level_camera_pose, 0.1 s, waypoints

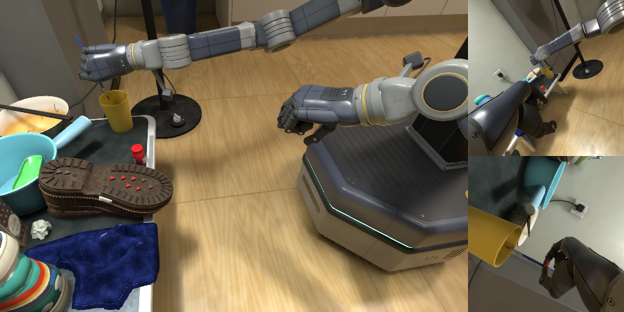R -350 352 647, -76 23 61, -63 -1 -78, 0, tips 18 37 105, 20 52 108, 7 45 63, -10 43 56, -22 42 51. L 127 335 397, -23 95 21, 84 30 -45, 26, tips 15 -19 124, 15 -76 126, 6 -44 74, -10 -40 66, -22 -39 59. Camera 794, 2 71 70, 100 -3 0
R413588412424523561437499422000t500500500i500500500m500500500r500500500l500500500 L532584349477595521584530455026t500500500i500500500m500500500r500500500l500500500

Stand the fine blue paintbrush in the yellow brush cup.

R415599411424524561437498422001t501504499i501495497m500500501l501499500 Lt500501500i501500500l501501500
